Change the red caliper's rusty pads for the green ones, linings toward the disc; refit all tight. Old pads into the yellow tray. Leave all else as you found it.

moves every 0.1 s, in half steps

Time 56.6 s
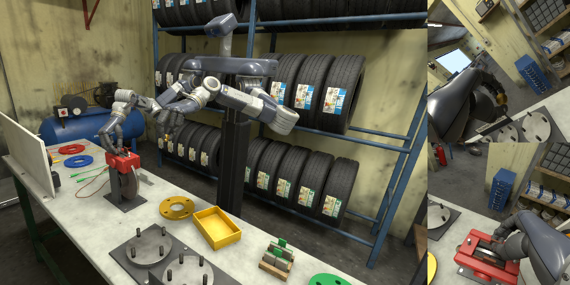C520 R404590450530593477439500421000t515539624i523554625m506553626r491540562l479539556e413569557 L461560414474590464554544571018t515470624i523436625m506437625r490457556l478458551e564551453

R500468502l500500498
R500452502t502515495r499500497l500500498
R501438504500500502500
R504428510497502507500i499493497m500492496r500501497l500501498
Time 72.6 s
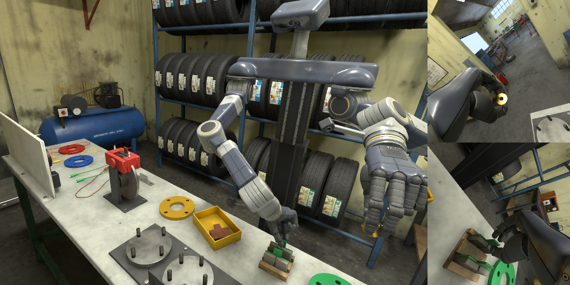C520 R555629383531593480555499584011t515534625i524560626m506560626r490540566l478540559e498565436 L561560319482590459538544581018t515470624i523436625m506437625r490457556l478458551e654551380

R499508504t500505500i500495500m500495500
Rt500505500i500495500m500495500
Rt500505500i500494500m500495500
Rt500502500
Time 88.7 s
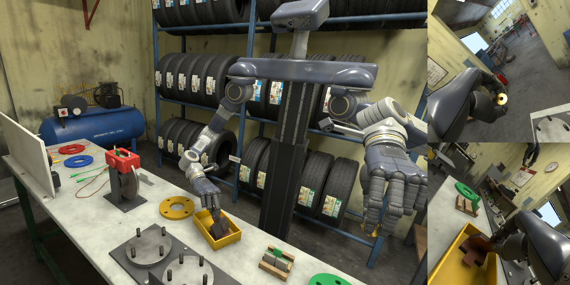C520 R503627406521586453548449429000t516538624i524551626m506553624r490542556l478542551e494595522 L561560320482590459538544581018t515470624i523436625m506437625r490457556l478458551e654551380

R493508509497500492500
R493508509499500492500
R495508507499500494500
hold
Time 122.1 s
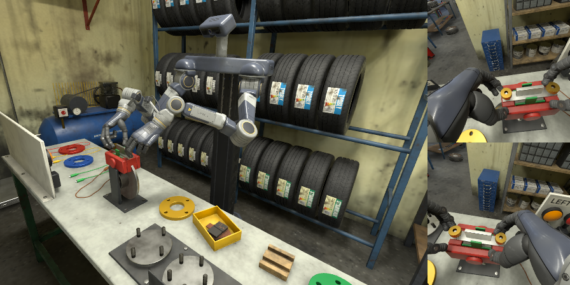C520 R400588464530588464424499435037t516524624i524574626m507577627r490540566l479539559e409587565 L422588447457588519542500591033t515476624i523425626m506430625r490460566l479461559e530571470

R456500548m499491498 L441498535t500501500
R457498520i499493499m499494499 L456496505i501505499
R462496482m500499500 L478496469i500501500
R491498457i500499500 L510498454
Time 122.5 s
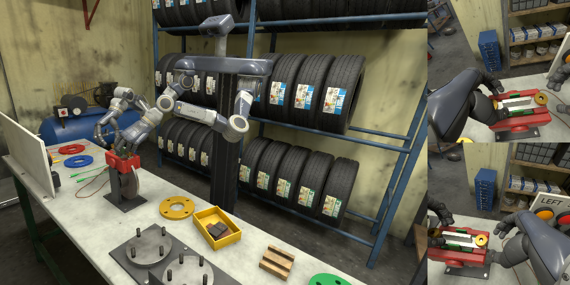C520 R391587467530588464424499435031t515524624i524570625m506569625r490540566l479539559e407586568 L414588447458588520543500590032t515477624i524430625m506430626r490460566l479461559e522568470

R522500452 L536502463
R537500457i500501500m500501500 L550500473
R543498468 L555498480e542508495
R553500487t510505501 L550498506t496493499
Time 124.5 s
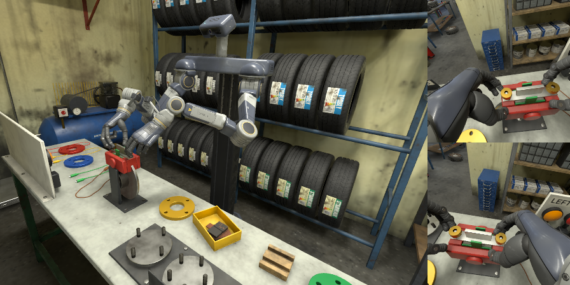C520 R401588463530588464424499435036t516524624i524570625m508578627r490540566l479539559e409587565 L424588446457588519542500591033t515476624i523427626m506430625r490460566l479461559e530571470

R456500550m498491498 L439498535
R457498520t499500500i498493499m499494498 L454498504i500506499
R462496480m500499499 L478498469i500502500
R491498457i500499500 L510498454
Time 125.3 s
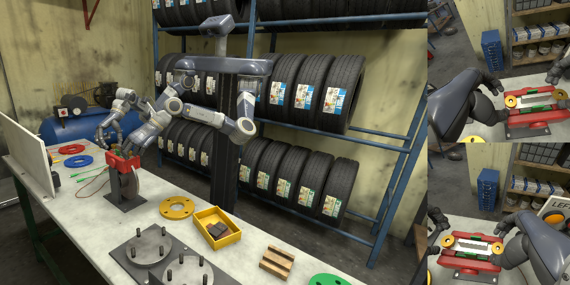C520 R398588458530588464424500435035t513520625i523570625m506570626r490540566l479539559e408583561 L424588441457588519543501591033t515478625i524430625m506430626r490460566l479461559e529570470

R549500514t508507500 L532502535e525518506
R517500538t502502500 L495500543t500499500
R478498550t499500500 L464498537t500501500
R459500554e492508536 L445496534
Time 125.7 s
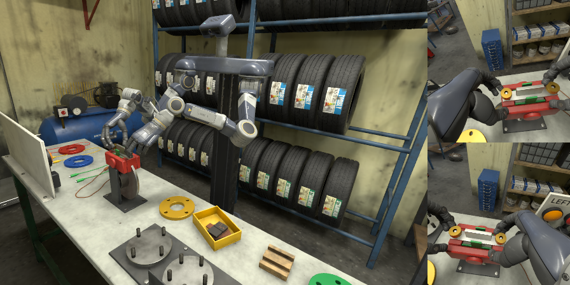C520 R401588463530588464424499435036t516524625i524571625m507578627r490540566l479539559e410587565 L424589446457588519542500591033t515476624i523427625m506430625r490460566l479461559e530572470

R459500554m499491497 L442498538
R476498539i499493499m500494498 L463496531i500505500
R495496517m500499500
R502498502i500499500 L502498502m500502499
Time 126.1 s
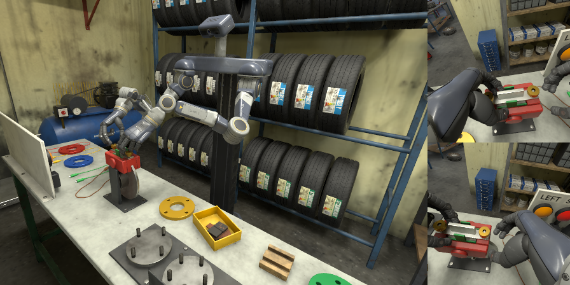C520 R395588471530588464424499435031t515523624i524570625m506569625r490540566l479539559e409588570 L415588452457588520543501590032t515477624i524430625m506429626r490460566l479461559e523570471

Li500499500
Rm500501500 Li500499500
hold
L502498500m500499500
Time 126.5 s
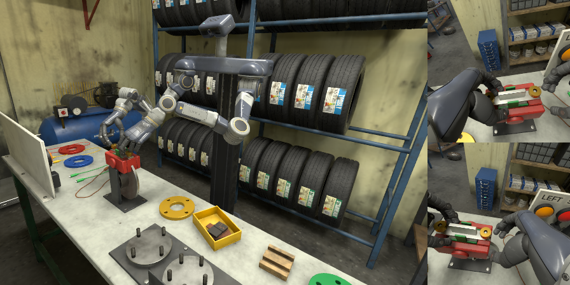C520 R395588470530588464424500435032t515523624i524570625m506570625r490540566l479539559e409588570 L415589451457588520543500590032t515477624i524429625m506430625r490460566l479461559e523570471

R502496502 L504498499
Lm500499501
hold
hold
hold
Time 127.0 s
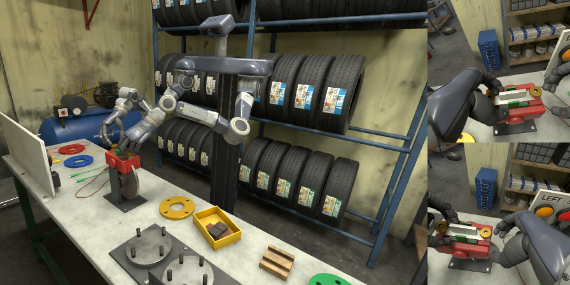C520 R395588470530588464424499435032t515523624i524570625m506571625r490540566l479539559e409588570 L415588451457588520543500590033t515477624i524429625m506429626r490460566l479461559e524570471

R483498483 L496500474
R469498463 L492500451
R490500455 L511500456e507486491
R519500458 L535498470m500501499
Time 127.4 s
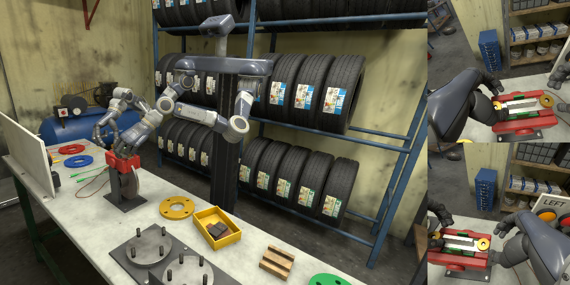C520 R391588463530588464424500435032t515523624i524570625m506571625r490540566l479539559e407584565 L415589443458588520543500590034t517478625i524429625m506429626r490460566l479461559e523568470

R536498463 L551498477
R547500466 L557498480t495494499
R558502484t510504500 L551498503t496492499
R551502512t509508500 L534502533t499497500
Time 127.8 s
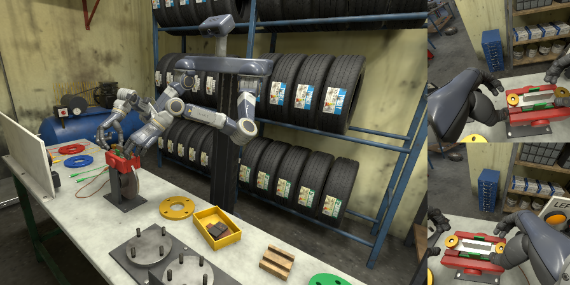C520 R400588457530588464424500435034t514521624i524570625m506571625r490540566l479539559e409584561 L425589441457588520543500591032t514477624i524429625m506430625r490460566l479461559e532571470

R515500538t502502500 L497500541
R476496551t499500500e494512534 L462498539t501501500e469490497
R459498554e490508534 L443496534
R458500548m499492498e493506530 L441498533i500503500
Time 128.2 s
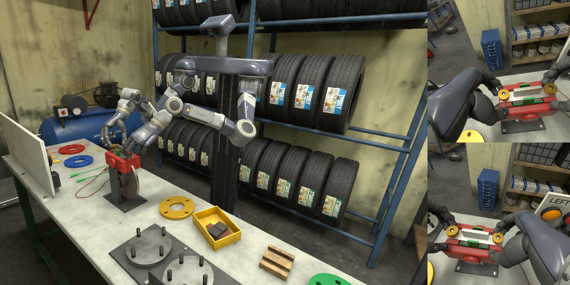C520 R398588465530588464424499435037t516523624i525576626m506574626r490540566l479539559e409587567 L420589447457588519542500591034t515476624i524426626m506429625r490460566l479461559e528571470

R458498517m500495499 L458496503i500505499m500501500
R462496480i499496499m500499499 L480498469i500501500m500504500
R491498459i500499500m500501500 L511498456m500501500
R522500452m500501500 L536500463
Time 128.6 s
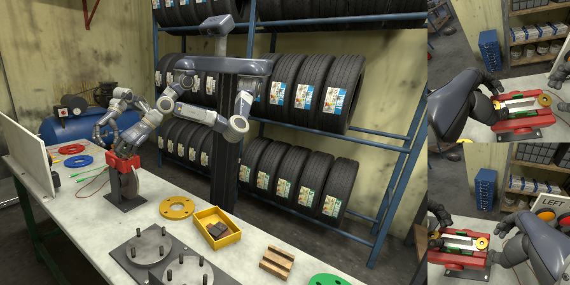C520 R391588464530588464424500435032t515523624i523570625m506570625r490540566l479539559e407585566 L415589444458588520543500590032t516477624i524430625m506430625r490460566l479461559e523568470

R537500457 L550500473
R543498468 L557498478t495496500
R555502487t510506501 L549498504t495493499e538514499
R551502512t508508500 L532502535t499497500e527514503
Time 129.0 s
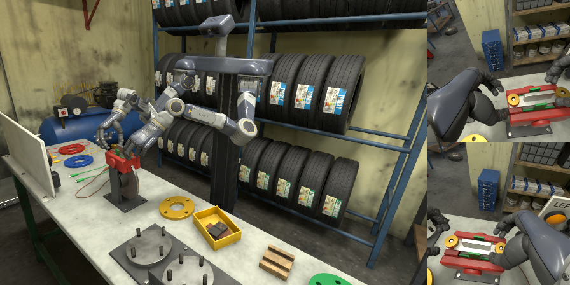C520 R400588458530588464424500435034t514521624i524570625m506570625r490540566l479539559e408584561 L425589441457588520543500590032t514477625i524430626m506430625r490460566l479461559e532571470

R517500538t502503500 L497500543
R476496551t499500500 L462498539t501500500
R457498554 L445498534t501501500
R456500548m499491498e489504530 L441498533
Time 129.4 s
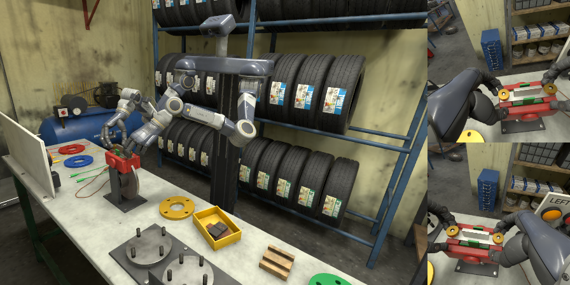C520 R398588465530588464424499435036t516524625i525576626m507574626r490540566l479539559e410588567 L420589447457588519542500591034t515476624i524426626m506429625r490460566l479461559e528571471

R456500518 L456496502i500505499
R462496480i499496499m500499500 L476498470i500501500
R491498459i500499500 L511500456
R522500454 L536500463e527498491
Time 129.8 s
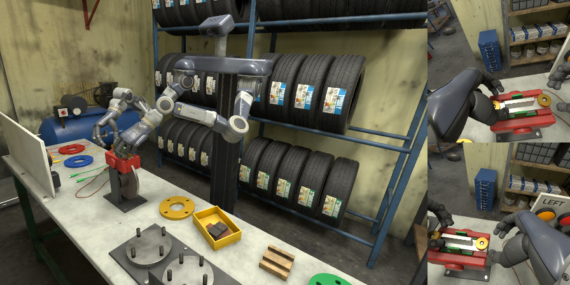C520 R390588465530588464424500435031t516524625i524570625m506569625r490540566l479539559e407585566 L414589445458588520543500590032t515477624i524430626m506430625r490460566l479461559e523568471

R537498457i500501500 L550498473
R545498466 L557498480t496496499
R555502487t510505500 L550500506t495492499
R549502514t508508499 L532502535t498497499
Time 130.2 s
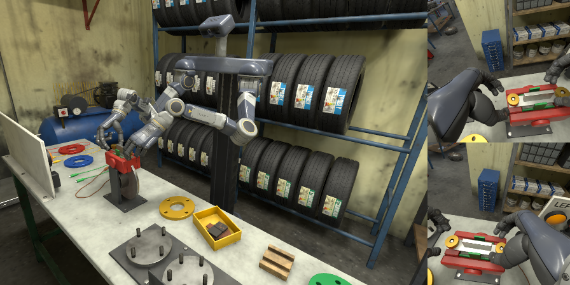C520 R400588457530588464424500435034t514522625i524570625m506570625r490540566l479539559e408584561 L425589441457588520543500590032t515477624i524430626m506430625r490460566l479461559e532571470

R515500538t501502500 L497498543t500499500
R478496550 L464496537
R459498554e492508534 L445498532e455480498
R456500548m499491498e489504530 L439498533
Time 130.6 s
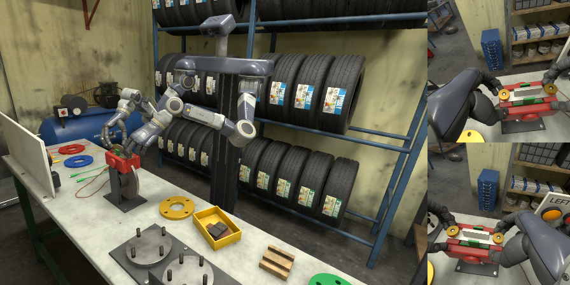C520 R399588465530588464424499435037t516524625i525576626m507575626r490540566l479539559e409588567 L420589447457588519542500591034t515476624i524426626m506429625r490460566l479461559e528571471

R456500518i499494499m499494498e487492506 L456498504i500505499
R462498480i499496500m500499500e482478481 L476498470i500501499
R489498459i500499500m500501500 L511498456
R520500454 L536500463i500499500
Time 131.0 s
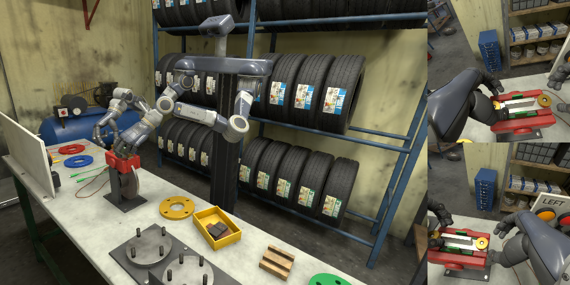C520 R391588464531588464424500435031t515523625i524570625m506570625r490540566l479539559e406585566 L415589444458588520543500590032t515477624i524430625m506430625r490460566l479461559e523568470

R537498457 L550500473
R545498466 L557498478
R556502486t510505500 L551498503t495493499
R551500512t509508499 L534502535
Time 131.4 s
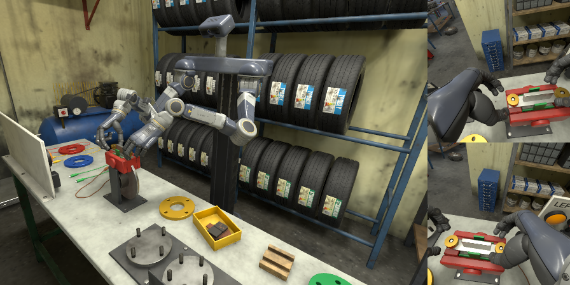C520 R400588458530588464424500435034t514522625i524570625m506570625r490540566l479539559e408584561 L425589442457588520543500590032t515477624i524429625m506430625r490460566l479461559e531572470

R515500538t502502500 L497500541t500499500e498502502
R476498551t499500500 L462498537t501501500
R459500554 L445496534
R458500548m499492498e491504530 L441498535i501502500
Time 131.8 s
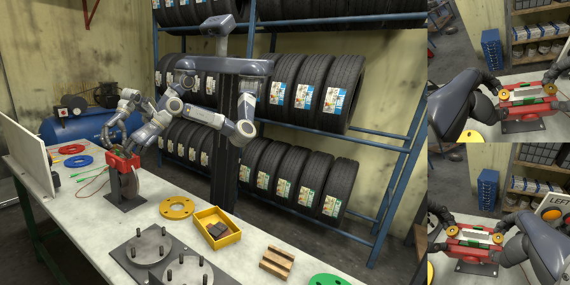C520 R399588465530588464424499435037t516524624i525576626m507574626r490540566l479539559e410588567 L421589447457588519542500591034t515477624i524426626m506429625r490460566l479461559e528571471

R456500518i498494499m499494499 L456498504i500505500
R462496480i499495499m500499500 L475498472i500501500
R489498459i500499500 L509498456
R520500454 L536500463
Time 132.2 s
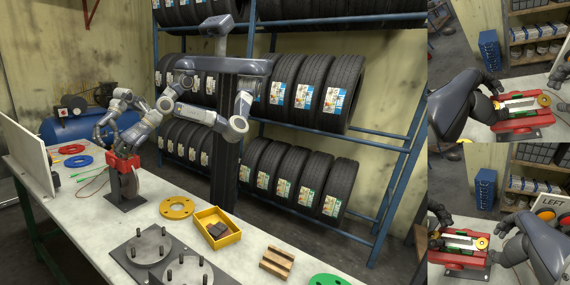C520 R391588464531588464424500435031t515524624i524570625m506570625r490540566l479539559e407585566 L414589444458588520543500590032t515477624i524430625m506430625r490460566l479461559e523568471

R537498457 L552500473
R545498466 L557498478t495496499e544508495
R558502486t511503501 L551500503t494493499
R555502511t513508500 L534502535t498497500
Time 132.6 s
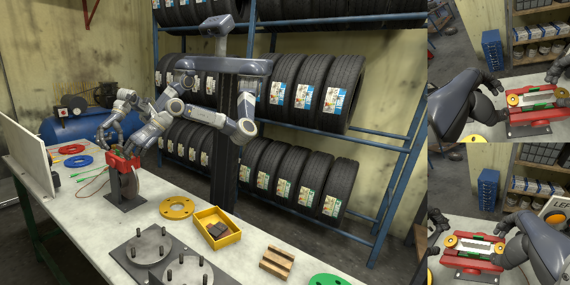C520 R398588458530588464424500435036t510519624i524570625m506570625r490540566l479539559e409584561 L424589441457588519543501590033t515478624i524430625m506430625r490460566l479461559e532571470

R516502536t503503500 L497500541t500499500
R476498551t499501500e494512534 L462496537
R459498554 L445496534
R458500552m498491498 L440498539
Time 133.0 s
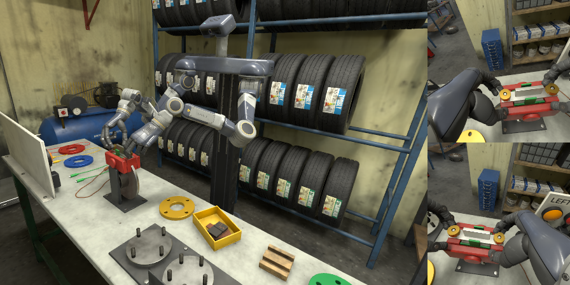C520 R399589464530588464425499434038t516524624i526575626m507577627r490540566l479539559e409588567 L421589447457588520542500591033t514476624i523426626m506429625r490460566l479461559e528572471

R470498540m499490497 L460498529
R491496520i498493499m500498499
Ri499498500m500501500
Ri499500500 L506500499m500503499
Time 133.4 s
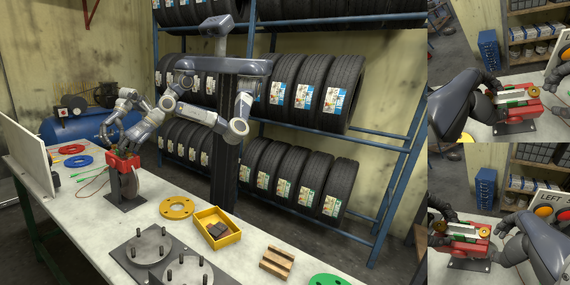C520 R394588471530588464424499435031t515524624i523569625m506569625r490540566l479539559e409588570 L415589452457588520543501590032t514476624i524429625m506429625r490460566l479461559e523571472

Ri500501500 Lm500501500
hold
R502498502
Lm500499500
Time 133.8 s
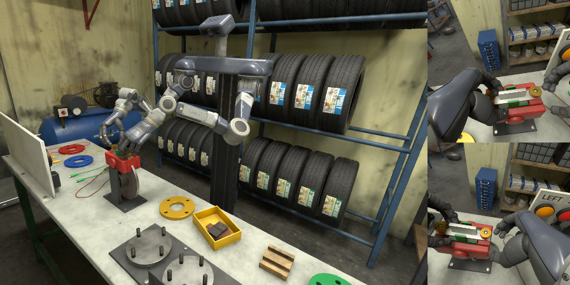C520 R395589470530588464424500435032t515524624i523570625m506570625r490540566l479539559e409588570 L415589451457588520543500590031t514476624i524429625m506430625r490460566l479461559e523571472

L504500499
hold
hold
Lm499499501
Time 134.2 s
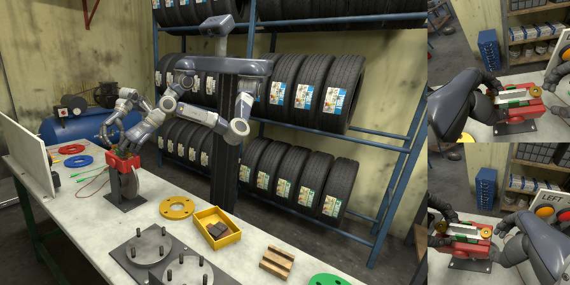C520 R395588470530588464424499435032t515524624i523570625m506570625r490540566l479539559e409588570 L415589451457588520543500590031t514476624i524429625m507430625r490460566l479461559e523571472

R492500491 L500498486e497488494
R473500472 L493498461m499498501e490480492
R479498459 L502500451e497484492
R507498456 L522500464m501500500e515498493
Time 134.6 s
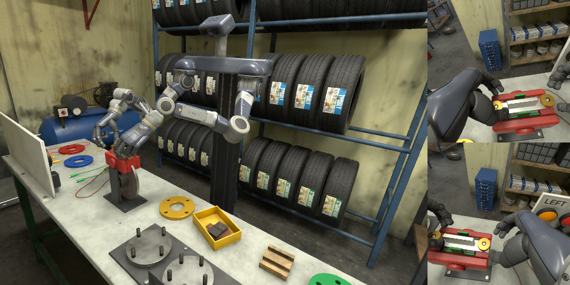C520 R391589463530588464424500435032t515524624i523570625m506570625r490540566l479539559e407585566 L415589443458588520543500590035t517479625i524429625m506429626r490460566l479461559e523568470

R527498471500492500500 L532498488500492500500
R537498494498478500500t502501500 L528498511500476500500
R533502500500452500500t506502500 L518500521500452500500t495495499
R514504498502424502500t505502500 L507500519500424500500
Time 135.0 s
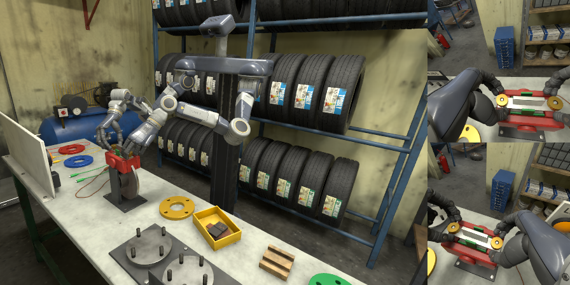C520 R398589461538589475445500417032t515523624i523570625m506570625r490540566l479539559e406583564 L420590445454588508517499599032t514477624i524429625m507429626r490460566l479461559e524571472

R497498496500426500500t501500500 L500498512500426500500t500499500e436490519
R494496501498460498500 L497496507498460500500t501500500
L501496504498488500500t501501500
hold
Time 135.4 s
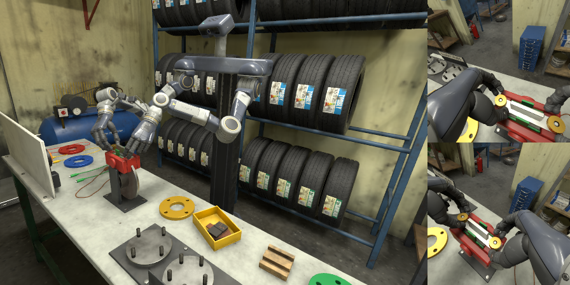C520 R396589461544588485468500405032t516523624i523570625m506570625r490540566l479539559e402577561 L419589445453588495490500599032t515476624i524429625m507429626r490460566l479461559e516570474

hold
hold
hold
R501500504 L499500504
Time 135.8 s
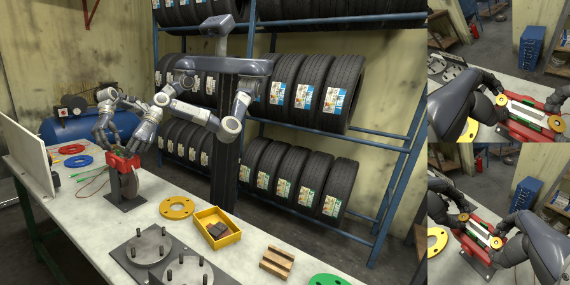C520 R397589461544589485468500405032t516523624i523570625m506570625r490540566l479539559e402577561 L419589445453588495490500599032t515477624i524429625m507429626r490460566l479461559e516570474

L499500504
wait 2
R502498502
Rt499503500i500497500m500497500 Lt500497500i500503500m500504499
R502498502500498500500t499505500i500495500m500495500 Lt500496500i500505500m500506499
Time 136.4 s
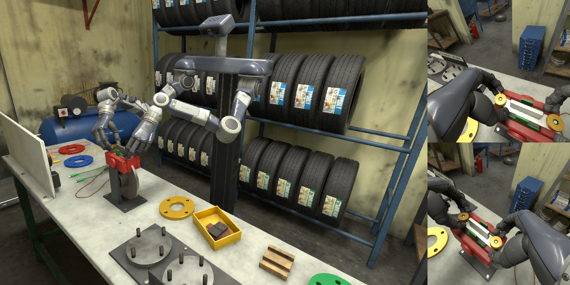C520 R397589461544589485468500405032t516523624i523570625m506570625r490540566l479539559e402578562 L419589446453588495490500600032t515477624i524429625m507429626r490460566l479461559e515570474

Lt500496500i500505500
Rt500505500i500495500m500495500 Lt500496500i500505500m500505500
Rt500505500i500495500m500495500 Lt500497500i500505500m499499500
Rt500499500i500495500m500495500 Lt500497500i500505500
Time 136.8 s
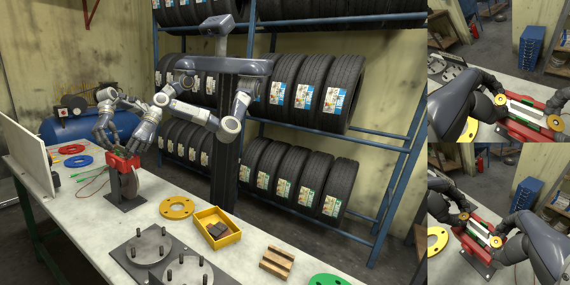C520 R397589461544588486469500405022t515528625i524564626m506564625r490540566l479539559e402578562 L419589446453588495490500599022t515472624i524436626m507434625r490460566l479461559e515570474

Rt501504499i500499499m500499499 Lt500499500i500501500m500502500
Rt501510497i499497498m500497498r500500498l500500499 Lt500494499i499503499m500505499r500500498l500500499
R502498502500504500500t502516496i499495498m500495498r500500497l500500497 L502498502500504500500t500493498r500500497l501500497
R503498504498530500500t501515496m500494498 L502500500500530500500t501492497i499504498m500505498
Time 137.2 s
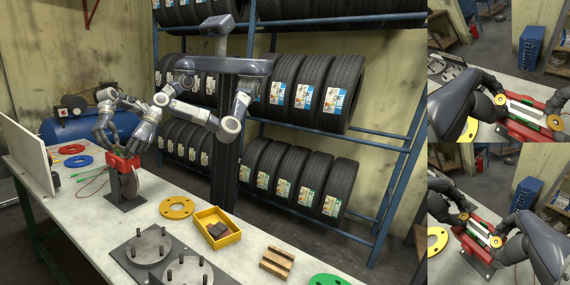C520 R397589461544588485468500405020t515529624i523564625m506564625r490540564l479539558e402578562 L419589446453588496491500600020t515471624i524437626m506435625r490460565l479461558e515570474

R505498505498560502500t501515496i499493499r500500497 L502500498500560500500i499505498r500500497l501499497
R507498507500574500500r500500497l501501498 L501498496500574500500t500491498r500500497l501500498e555500480
R505498505500576500500t504513496i499493498m499493497l501501498 L499500496500576500500t499490497i499506498m500504499l500500498
R505500505500576500500t507512497r500500497l501501498 L497500496500576500500t498488497i499507498r500500497l500500498
